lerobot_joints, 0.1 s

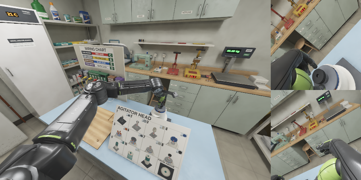R joints 65 104 -46 113 -57 37 -122, 441 -367 470, 40 83 -38, 90 -44 -4, 96, tips 15 -12 123, 21 106 124, 4 106 125, -13 107 122, -28 104 102. L joints 92 25 -92 78 65 -61 45, 631 70 220, 2 2 -100, -96 26 -1, 27, tips 15 -17 124, 15 -76 125, 6 -43 74, -10 -40 66, -21 -39 59. Torso joints 455. Base. Camera 104 34 646, 77 35 -53, 41 -91 0
{"right_j1.pos": 64.9, "right_j2.pos": 104.3, "right_j3.pos": -45.8, "right_j4.pos": 113.2, "right_j5.pos": -57.3, "right_j6.pos": 36.7, "right_j7.pos": -121.5, "right_grip.pos": 100, "right_thumb_x.pos": 15.0, "right_thumb_y.pos": -12.0, "right_thumb_z.pos": 123.1, "right_index_x.pos": 21.1, "right_index_y.pos": 105.6, "right_index_z.pos": 124.2, "right_middle_x.pos": 4.0, "right_middle_y.pos": 106.3, "right_middle_z.pos": 125.3, "right_ring_x.pos": -12.5, "right_ring_y.pos": 106.7, "right_ring_z.pos": 121.6, "right_little_x.pos": -28.1, "right_little_y.pos": 104.4, "right_little_z.pos": 102.2, "left_j1.pos": 91.7, "left_j2.pos": 24.5, "left_j3.pos": -92.3, "left_j4.pos": 77.5, "left_j5.pos": 65.4, "left_j6.pos": -60.6, "left_j7.pos": 44.7, "left_grip.pos": 28, "left_thumb_x.pos": 15.1, "left_thumb_y.pos": -17.4, "left_thumb_z.pos": 124.2, "left_index_x.pos": 15.1, "left_index_y.pos": -76.2, "left_index_z.pos": 125.3, "left_middle_x.pos": 6.5, "left_middle_y.pos": -43.3, "left_middle_z.pos": 74.2, "left_ring_x.pos": -9.9, "left_ring_y.pos": -40.3, "left_ring_z.pos": 65.8, "left_little_x.pos": -21.4, "left_little_y.pos": -39.2, "left_little_z.pos": 59.3, "t1.pos": 455.3, "forward.pos": 0.0, "left.pos": 0.0, "turn_left.pos": 0.0}

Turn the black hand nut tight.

{"right_j1.pos": 64.9, "right_j2.pos": 104.3, "right_j3.pos": -45.7, "right_j4.pos": 113.2, "right_j5.pos": -57.4, "right_j6.pos": 36.7, "right_j7.pos": -121.4, "right_grip.pos": 100, "right_thumb_x.pos": 14.9, "right_thumb_y.pos": -12.0, "right_thumb_z.pos": 123.1, "right_index_x.pos": 21.1, "right_index_y.pos": 105.6, "right_index_z.pos": 124.3, "right_middle_x.pos": 3.9, "right_middle_y.pos": 106.3, "right_middle_z.pos": 125.3, "right_ring_x.pos": -12.6, "right_ring_y.pos": 106.7, "right_ring_z.pos": 121.6, "right_little_x.pos": -28.1, "right_little_y.pos": 104.3, "right_little_z.pos": 102.2, "left_j1.pos": 91.7, "left_j2.pos": 24.2, "left_j3.pos": -92.3, "left_j4.pos": 76.9, "left_j5.pos": 65.8, "left_j6.pos": -61.0, "left_j7.pos": 44.5, "left_grip.pos": 28, "left_thumb_x.pos": 14.4, "left_thumb_y.pos": -17.2, "left_thumb_z.pos": 124.2, "left_index_x.pos": 15.1, "left_index_y.pos": -75.6, "left_index_z.pos": 125.3, "left_middle_x.pos": 6.4, "left_middle_y.pos": -43.4, "left_middle_z.pos": 74.4, "left_ring_x.pos": -10.4, "left_ring_y.pos": -40.4, "left_ring_z.pos": 65.3, "left_little_x.pos": -20.8, "left_little_y.pos": -39.4, "left_little_z.pos": 59.5, "t1.pos": 455.3, "forward.pos": 0.0, "left.pos": 0.0, "turn_left.pos": 0.0}
